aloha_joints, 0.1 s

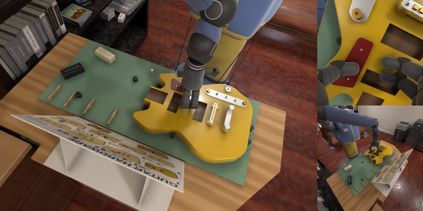R joints 117 8 -111 101 -69 24 147, 694 113 56, -2 0 -100, 82 57 -2, 39, tips 0 -31 156, 15 30 160, -15 30 160. Torso joints 550. Base. Camera 1154 244 716, -47 -24 -85, -56 82 8
[2.042, 0.146, -1.944, 1.758, -1.196, 0.424, 2.564, 0.26, 0.000, -0.031, 0.156, 0.015, 0.030, 0.160, -0.015, 0.030, 0.160, 0.550, 0.000, 0.000, 0.000]

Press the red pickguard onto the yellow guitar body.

[2.042, 0.149, -1.939, 1.761, -1.198, 0.421, 2.567, 0.27, 0.000, -0.032, 0.161, 0.015, 0.030, 0.160, -0.015, 0.030, 0.160, 0.549, 0.000, 0.000, 0.000]
